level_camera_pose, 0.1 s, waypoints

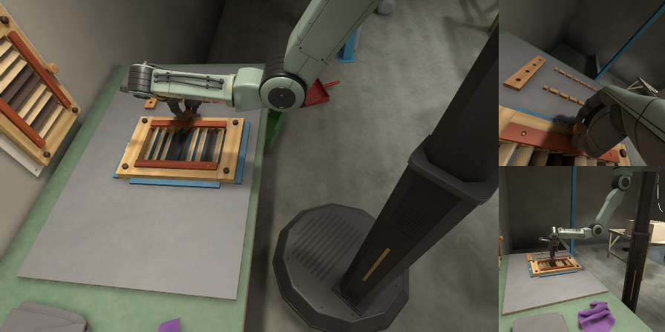R -268 669 710, 0 100 2, 40 -2 92, 20, tips 19 36 148, 30 75 150, 8 76 150, -13 52 67. Base. Camera 746, -8 81 58, 100 10 0
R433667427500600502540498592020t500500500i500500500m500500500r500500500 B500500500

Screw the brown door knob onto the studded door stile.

R433668427502600501578498563007t502515496i499492498m500494498
